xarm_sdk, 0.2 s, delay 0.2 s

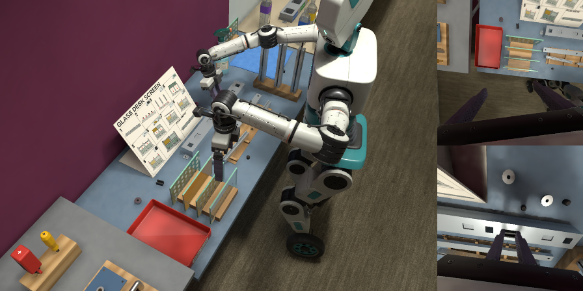R 534 -112 783, -33 9 -94, -26 -97 0, 29. L 373 474 1107, 0 0 -100, 0 -100 0, 128. Base. Camera 192 1218 2108, 16 -62 -77, -97 -25 -1
right.set_servo_cartesian([533.9, -112.3, 783.2, -180.0, 19.9, -15.0])
right.set_gripper_position(195)
left.set_servo_cartesian([372.7, 473.6, 1106.7, -180.0, 0.0, 0.0])
left.set_gripper_position(850)
base.move(0.0, 0.0, 0.0)

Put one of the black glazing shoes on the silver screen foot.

right.set_gripper_position(268)
left.set_servo_cartesian([373.2, 473.7, 1106.6, -180.0, 0.0, 0.0])
